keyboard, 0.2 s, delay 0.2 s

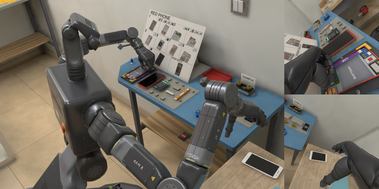R 239 746 756, 0 100 0, 89 0 46, 96, tips 15 -12 123, 21 106 124, 4 106 125, -13 107 122, -28 104 102. L -88 983 1513, 6 100 -7, -66 10 74, 0, tips 18 -35 106, 19 -54 107, 7 -44 66, -10 -41 60, -21 -41 54. Base. Camera 993, -7 60 79, 99 12 0

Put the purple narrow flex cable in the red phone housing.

L> f3 q1
